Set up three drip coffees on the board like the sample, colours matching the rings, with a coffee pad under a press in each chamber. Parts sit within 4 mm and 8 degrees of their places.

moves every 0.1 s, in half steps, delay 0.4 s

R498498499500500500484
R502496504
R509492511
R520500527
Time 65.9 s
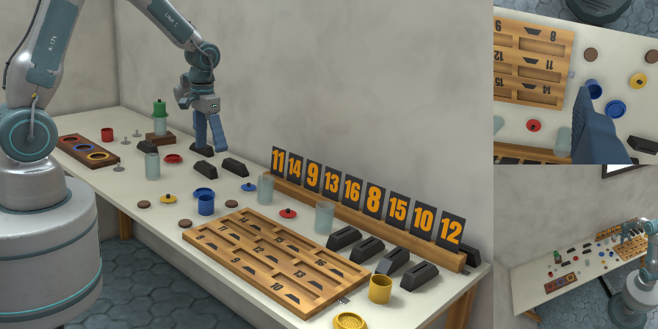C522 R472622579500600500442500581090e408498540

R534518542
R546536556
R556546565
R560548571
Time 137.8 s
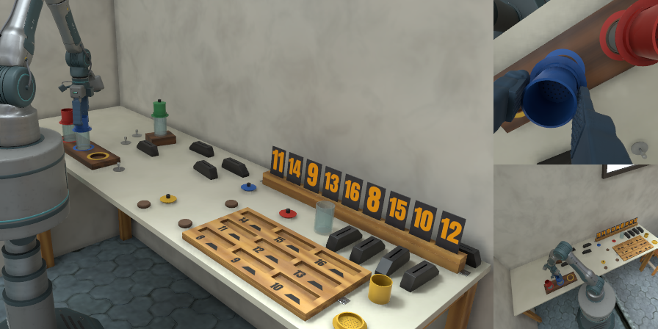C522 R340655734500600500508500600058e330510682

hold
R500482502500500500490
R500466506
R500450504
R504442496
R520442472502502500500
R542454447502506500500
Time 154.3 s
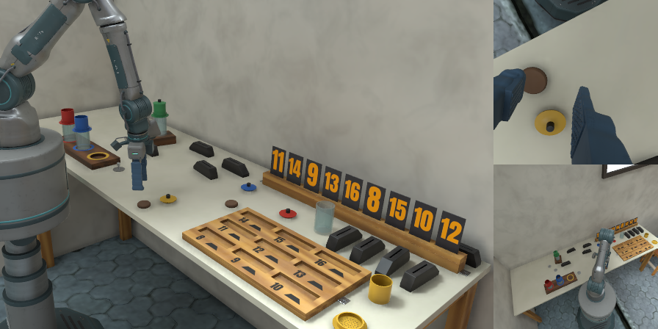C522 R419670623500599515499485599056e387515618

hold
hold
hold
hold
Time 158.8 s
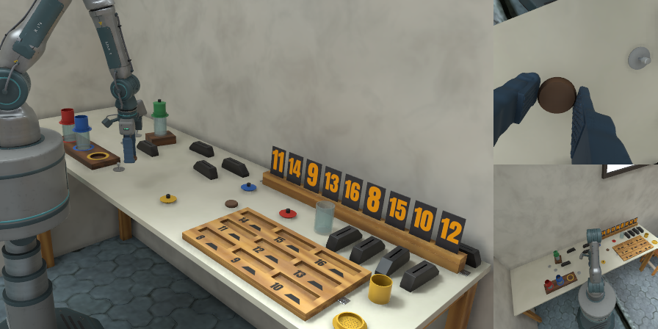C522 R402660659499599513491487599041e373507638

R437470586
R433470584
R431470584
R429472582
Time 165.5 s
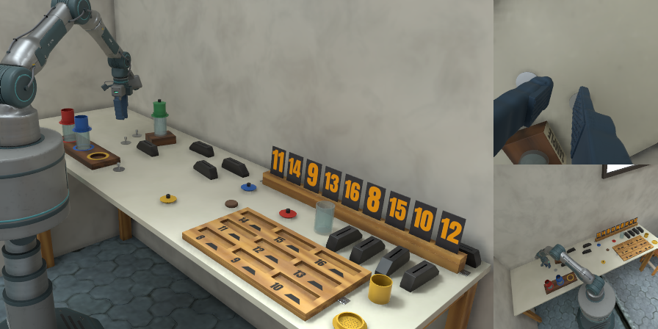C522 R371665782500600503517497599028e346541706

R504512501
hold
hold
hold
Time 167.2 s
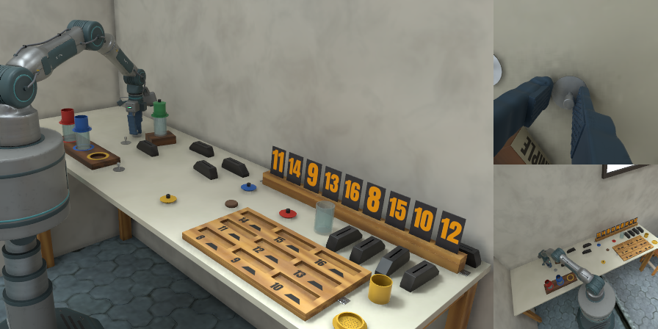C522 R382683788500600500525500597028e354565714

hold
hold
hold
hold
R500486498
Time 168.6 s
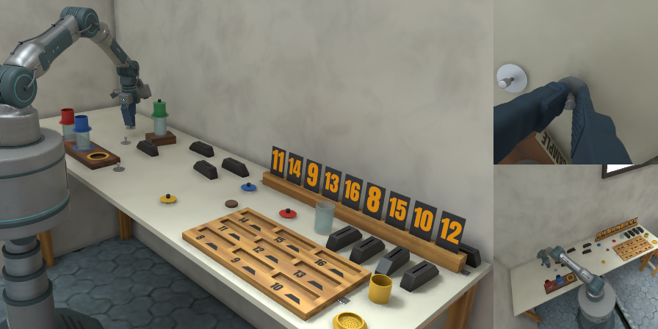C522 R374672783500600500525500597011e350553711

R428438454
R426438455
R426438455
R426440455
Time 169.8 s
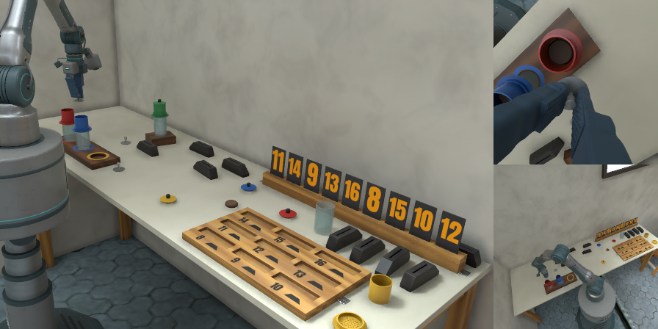C522 R327635756501600500525500597011e324511683

R499514496
R499502496
hold
hold
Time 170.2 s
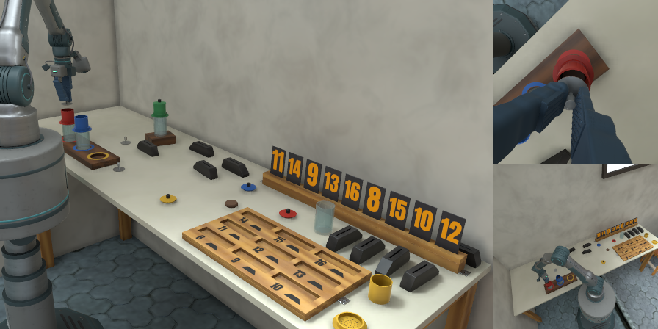C522 R318639751501600500525500597011e319509681

R500508502
R501518504
R502520501
R501516498
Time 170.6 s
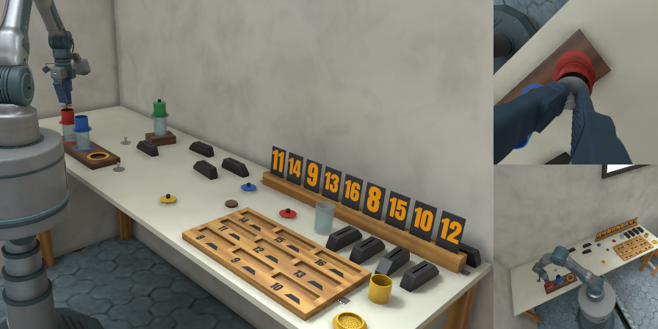C522 R318641751500600500525500597011e319510682

R499512496
R499510496
R500506498
R500502498
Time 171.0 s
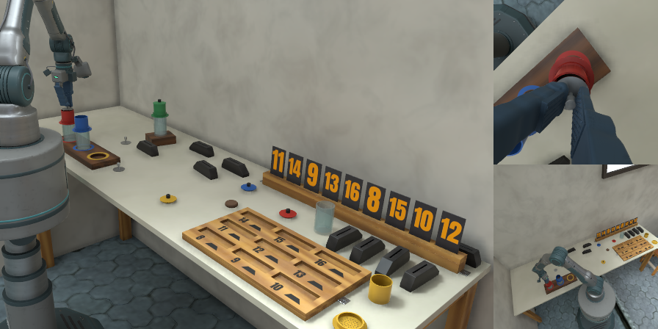C522 R319645752500600500525500597011e319512685

hold
R499498496
hold
hold
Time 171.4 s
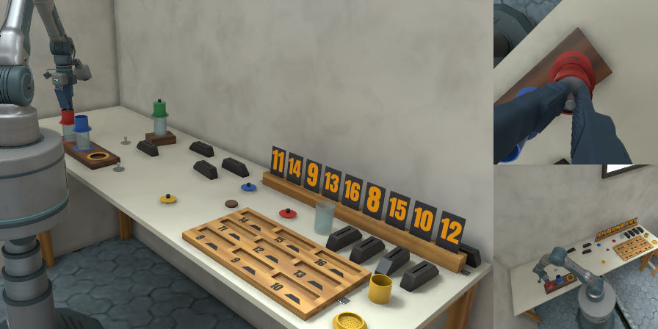C522 R319647752500600500525500597011e319513686

R500496498502500500505
hold
R499496496500500500500
hold
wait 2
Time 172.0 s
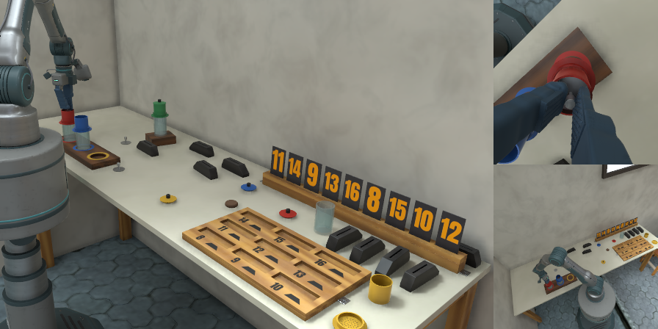C522 R319647752500600500525500597016e319513686

R500486498
R500474498
R501464496
R501462496
R500474498
R500490498
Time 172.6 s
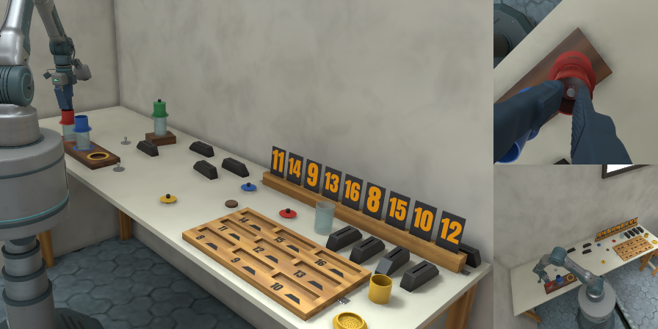C522 R318646752500600500525500597016e319513686

hold
hold
hold
B500496500
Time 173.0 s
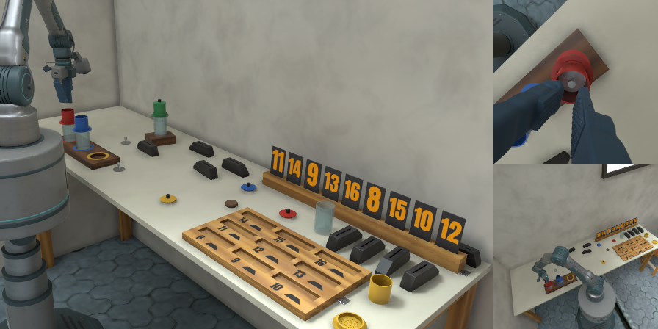C522 R319640752500600500525500597016e319510682

B501488500
B502478500
B503470500
R501496496 B504462500
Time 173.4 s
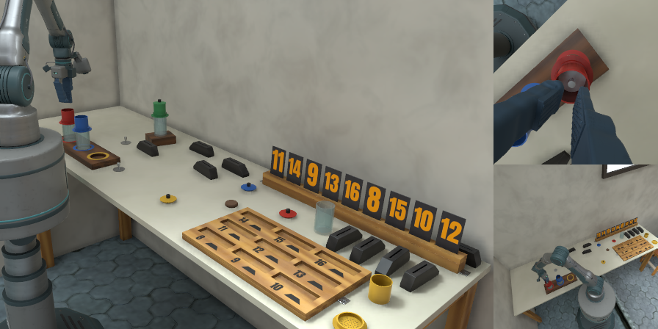C522 R319640752500600500525500597016e319510682

B504455500
B505448500
B506442500
B506437500
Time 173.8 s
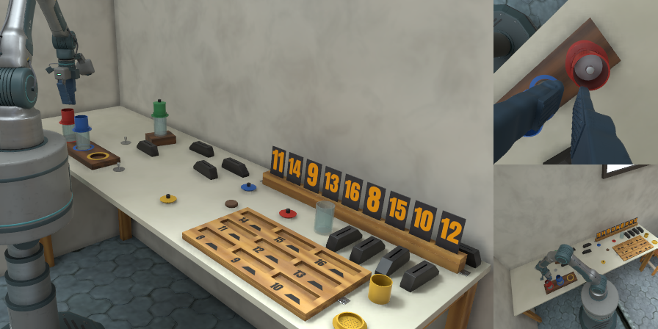C522 R325640744500600500525500597016e324510676

B506433500
B506430499
B507429499
B507429500
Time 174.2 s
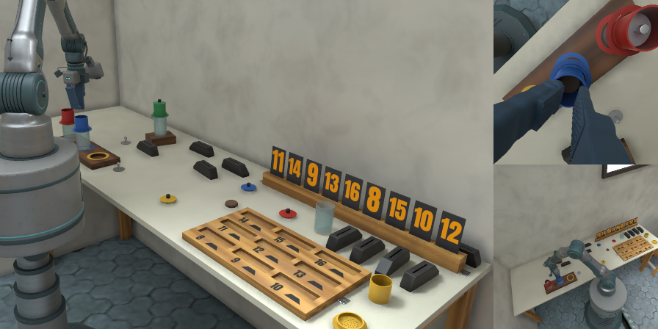C522 R341640727500600500525500597016e339510660

B506427498
B506428500
B507433500
B506439500
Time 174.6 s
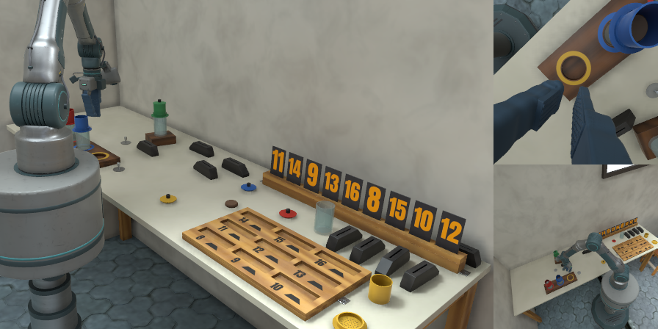C522 R362638701499600501526499597016e357510638

B505445500
B504451500
B504458500
B504465500
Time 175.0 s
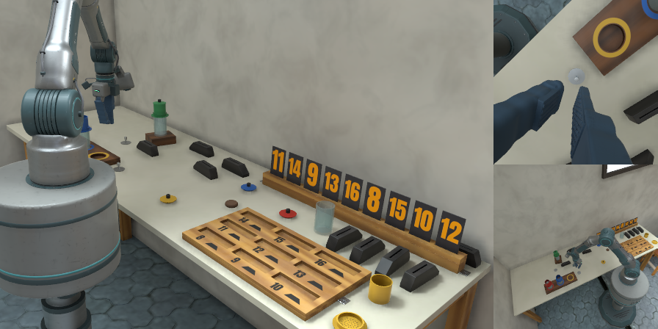C522 R381639682500600500526500597016e378510615

B503473500
B502481500
B501490500
hold
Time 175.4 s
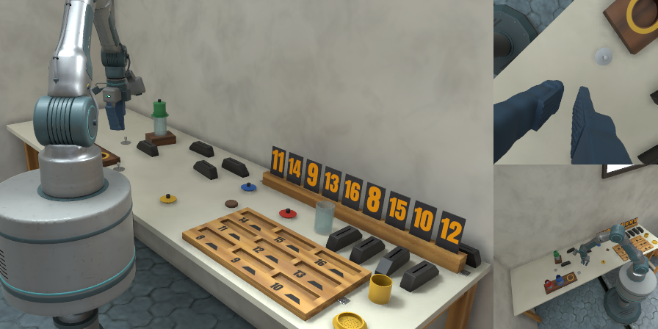C522 R393640667500600500526500597016e392510599

hold
hold
hold
hold
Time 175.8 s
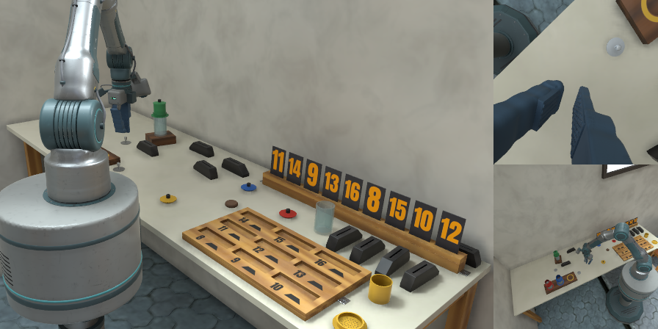C522 R398640661500600500526500597016e398510592

hold
hold
R512492491500498500540
R527488485500494500540
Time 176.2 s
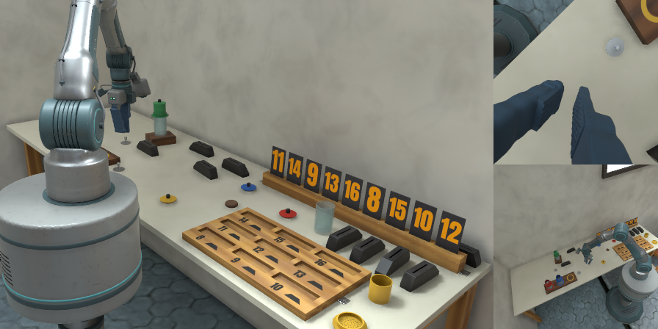C522 R398640662500600500526500597016e398510592

R547492474500490500540
R566500466500488500540
R585506459500486500532
R597508453500486500500
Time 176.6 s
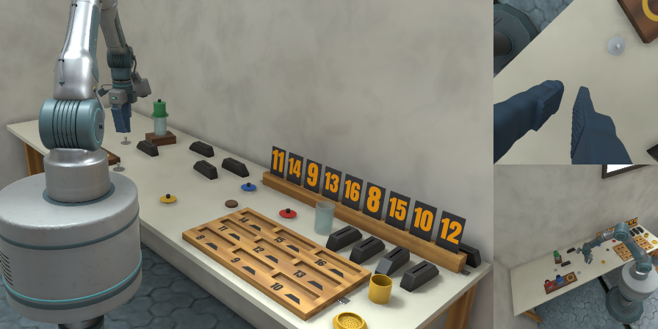C522 R399639661500600500524500597016e398510591

R601508449500486498500
R600508448500486498500
R601510449500484498500
R602510450500484498500
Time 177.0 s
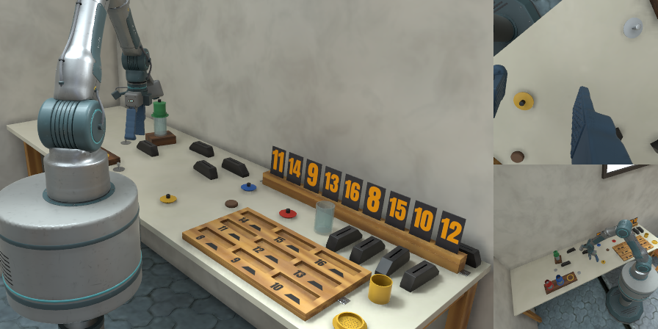C522 R415640654500600500515500599074e405508588

R602510449500486498500
R601510450500486498500
R602508450500486498500
R604508449500486498500
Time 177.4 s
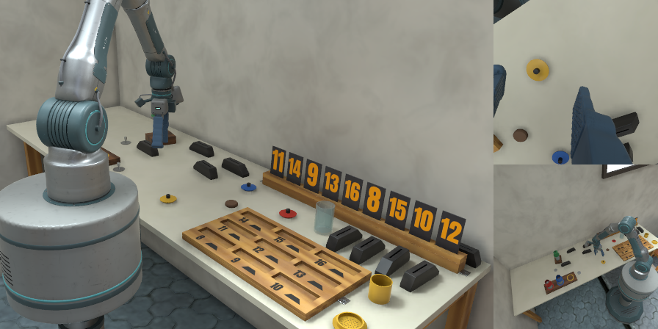C522 R436643643500600500504500600074e415506584

R603510450500486498500
R602510450498486498500
R602510449498486498500
R602510449498486498500
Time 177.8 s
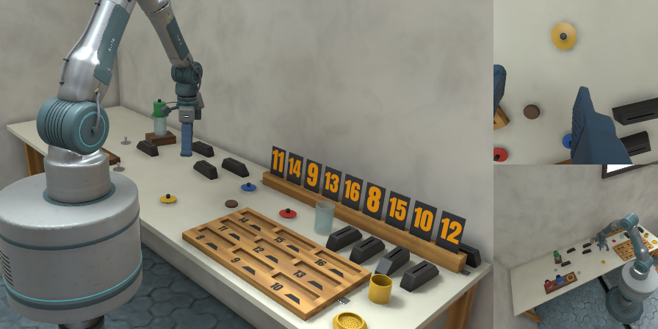C522 R458645633499600501493499600074e426507580

R602510450500486498500
R601508450500484498500
R603510449498484498500
R602510449499486498500
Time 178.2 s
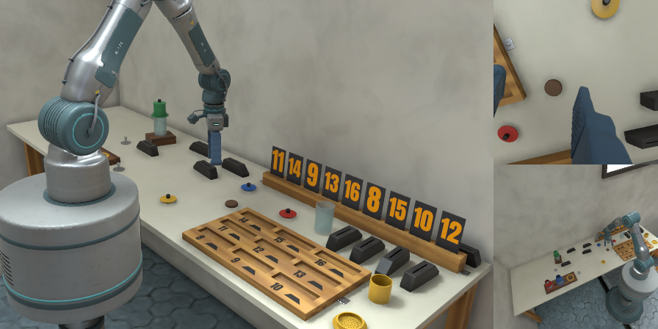C522 R480648622499600500483500599074e437510577

R601510452499486498500
R601508452501486498500
R602510450501486498500
R602510451499486497500
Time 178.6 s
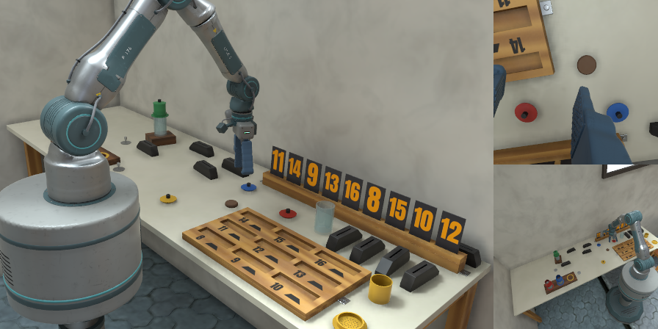C522 R502650612499600500472500596074e450514573

R599510452498486499500
R600510452498486499500
R600510452499486497500
R598508453499486497500
